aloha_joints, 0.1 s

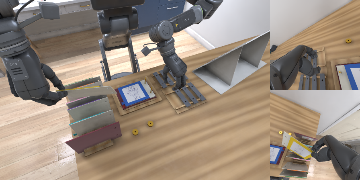R joints 91 42 -75 66 -98 87 -144, 584 -288 251, -35 20 -91, 91 -14 -38, 0, tips 15 40 124, 23 54 125, 7 53 125, -10 42 56, -22 41 51. L joints 71 27 -86 97 34 -91 98, 525 106 78, 2 -2 -100, -89 -46 -1, 37, tips 15 -22 124, 24 -72 125, 6 -76 125, -10 -40 66, -22 -39 59. Torso joints 324. Base. Camera 870 -165 556, -59 18 -79, 30 96 0
[1.235, 0.467, -1.495, 1.694, 0.592, -1.591, 1.717, 0.39, 0.015, -0.022, 0.124, 0.024, -0.072, 0.125, 0.006, -0.076, 0.125, -0.010, -0.040, 0.066, -0.022, -0.039, 0.059, 1.590, 0.726, -1.315, 1.149, -1.714, 1.521, -2.508, 0.00, 0.015, 0.040, 0.124, 0.023, 0.054, 0.125, 0.007, 0.053, 0.125, -0.010, 0.042, 0.056, -0.022, 0.041, 0.051, 0.324, 0.000, 0.000, 0.000]

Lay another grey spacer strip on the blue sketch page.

[1.238, 0.524, -1.466, 1.632, 0.609, -1.627, 1.744, 0.33, 0.015, -0.024, 0.124, 0.024, -0.070, 0.125, 0.006, -0.071, 0.125, -0.010, -0.040, 0.066, -0.022, -0.039, 0.059, 1.585, 0.714, -1.312, 1.102, -1.638, 1.632, -2.416, 0.00, 0.018, 0.065, 0.113, 0.021, 0.042, 0.121, 0.005, 0.041, 0.119, -0.010, 0.042, 0.056, -0.021, 0.041, 0.052, 0.324, 0.000, 0.000, 0.001]
